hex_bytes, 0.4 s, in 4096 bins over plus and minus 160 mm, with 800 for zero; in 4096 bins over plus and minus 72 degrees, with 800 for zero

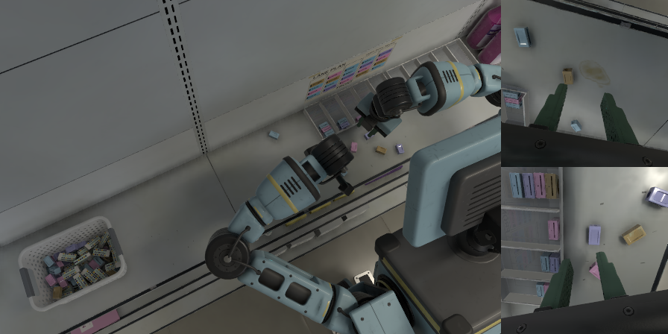R 341 1072 500, -3 100 7, 69 7 -72, 31. L 169 1040 361, -8 98 17, -89 1 -46, 44. Base. Camera 2136, 1 94 34, 100 -1 0

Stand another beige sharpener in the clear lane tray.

870A5B8157B280ED07B8A8008008008008008009A2800800800
